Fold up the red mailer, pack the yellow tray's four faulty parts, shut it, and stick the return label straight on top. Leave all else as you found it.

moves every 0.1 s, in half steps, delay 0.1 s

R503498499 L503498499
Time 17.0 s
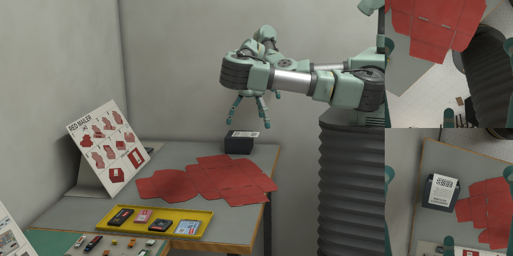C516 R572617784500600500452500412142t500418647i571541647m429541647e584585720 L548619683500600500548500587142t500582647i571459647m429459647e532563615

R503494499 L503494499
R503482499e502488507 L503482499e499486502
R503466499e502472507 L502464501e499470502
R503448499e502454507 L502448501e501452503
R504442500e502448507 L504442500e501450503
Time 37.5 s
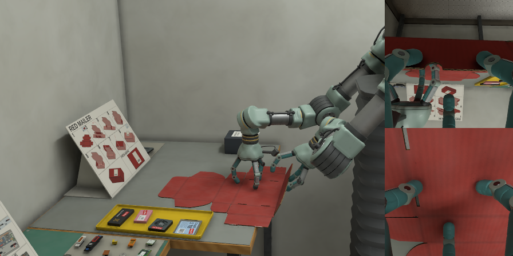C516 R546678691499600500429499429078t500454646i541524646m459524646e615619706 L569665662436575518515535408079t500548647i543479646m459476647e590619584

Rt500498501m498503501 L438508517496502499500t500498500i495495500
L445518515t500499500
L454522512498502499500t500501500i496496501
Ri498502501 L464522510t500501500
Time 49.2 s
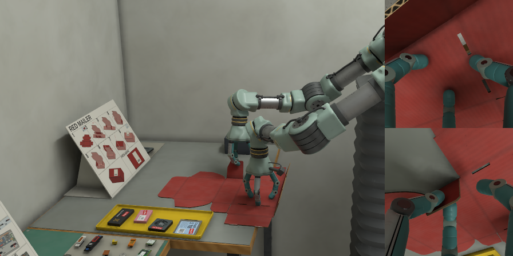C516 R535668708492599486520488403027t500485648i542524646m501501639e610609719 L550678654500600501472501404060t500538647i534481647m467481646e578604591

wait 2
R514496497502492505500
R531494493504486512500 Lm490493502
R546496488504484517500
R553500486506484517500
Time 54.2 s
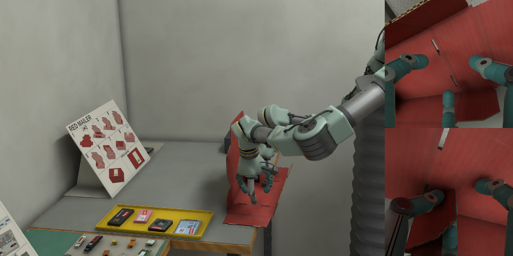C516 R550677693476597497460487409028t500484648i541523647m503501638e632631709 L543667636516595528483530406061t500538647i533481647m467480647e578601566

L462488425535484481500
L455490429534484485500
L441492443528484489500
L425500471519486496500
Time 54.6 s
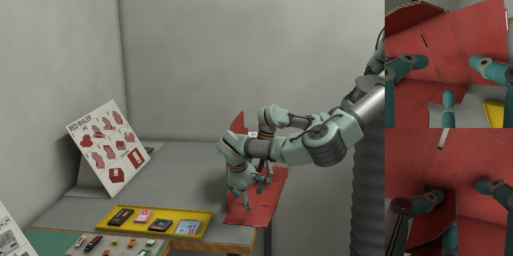C516 R550677693476597497460487409028t500484648i541523647m502501638e632631709 L535665623521585549496551414061t500538647i533481646m467480647e580601558

L422506506510490502500
L434514537502494505500
L458518552500496506500
L492522564499498504500
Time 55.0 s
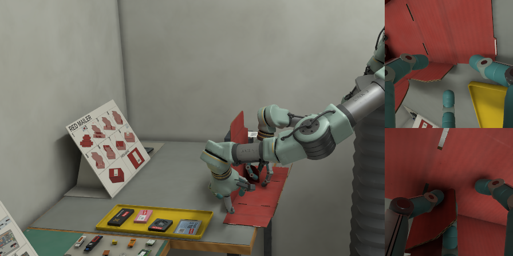C516 R550677693476597497460487409028t500484648i541523647m503501638e632631709 L522667627517583554499555416061t500538647i533481646m467480647e575599572

L522520554498500499500
L551514524500504496500
L563506497499504497500
L573504488495506507500
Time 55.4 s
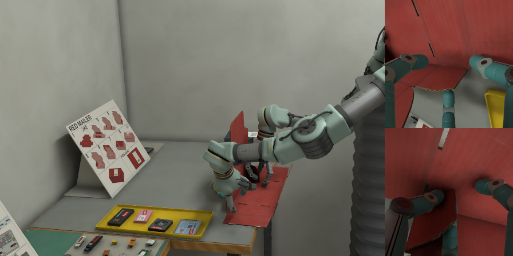C516 R550677693476597497460487409028t500484648i541523647m503501638e632631709 L529670633519583553499554416061t500538647i533481646m467480647e578603570

L572502498490506515500
L565502510485506522500m501501500
L552502520483504528500
L545504528481502531500
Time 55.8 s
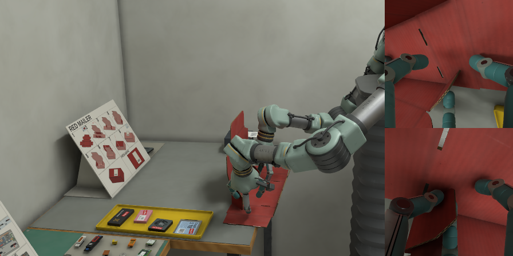C516 R550677693476597497460487409028t500484648i541523647m503501638e632631709 L540671633509589545489546412062t500538647i533481646m465481647e584607558

L538504536482500536500m503501499
L537504549483498534500m504500499
L528500560484496530500
L516500570490496526500
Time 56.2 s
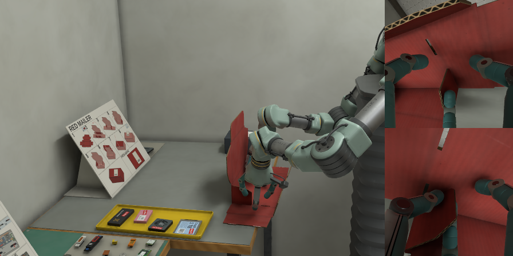C516 R550677693476597497460487409028t500484648i540523647m503501638e632631709 L546672641489593534482532407060t500538647i533481646m467482646e586610560

L502502572494496521500
L491504563498498516500
L480504550500500511500m500498501
L475502537
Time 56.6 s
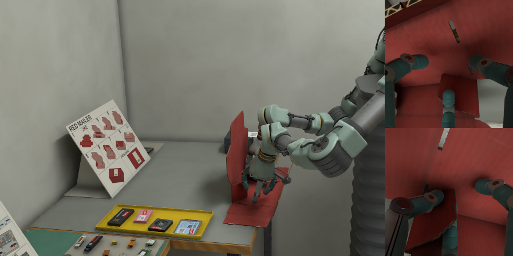C516 R550677693476597497460487409028t500484648i540523647m503501638e632631709 L545673653478592532480528406059t500538647i533481646m469481646e586613570

L477500527
L483498515m499499500
Lm498499500
hold
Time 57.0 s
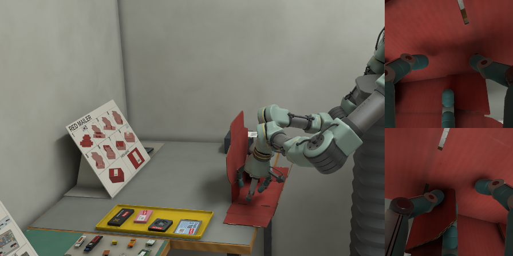C516 R550677693476597497460487409028t500484648i541523647m503501638e632631709 L542673656477592532480528406060t500538647i533481646m469480646e585612574

hold
Lm497500500
Lm496500500
hold
L498500499m495500501
hold
Lm495500501
hold
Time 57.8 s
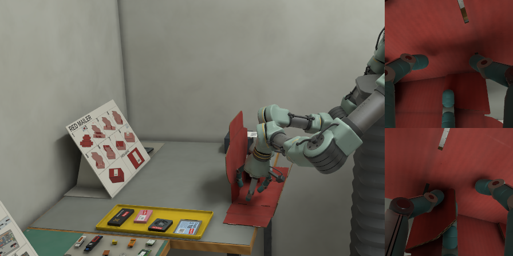C516 R550677693475597497460487409028t500484648i541523647m503501638e632631709 L542673656477592533479528406060t500538647i533481646m468480647e585612574

Lm495500501
L499500497
L510490485506502496500m494500501
L524478466510508491500
L543464446517514485500
L557452430522518481500m499500499
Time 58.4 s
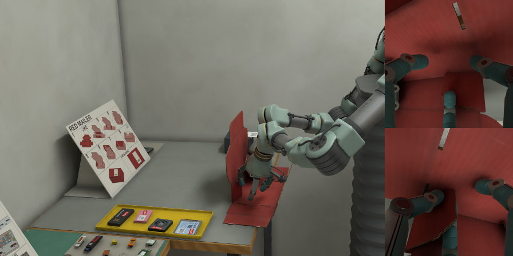C516 R550677693476597497460487409028t500484648i541523647m503501638e632631709 L546669652483591538477534409063t500538647i533481646m463481648e586611565

L565446420526520478500m502500499
L569444415526522478500m503500499
L572448421526522478500m503500500
L578456427525520480500
